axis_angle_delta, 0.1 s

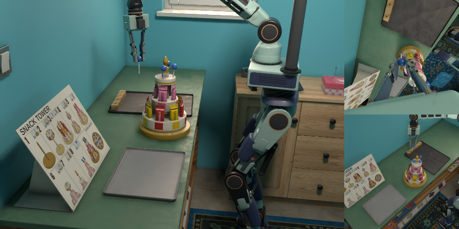R 572 258 1064, -9 6 -99, -66 -75 1, 22. Base. Camera 4 1904 1518, 22 -90 -39, -97 -25 2

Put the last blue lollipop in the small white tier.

position: -4.8 3.2 3.1; rotation: -0.05 -0.03 1.00 19.0; gripper: 1.8
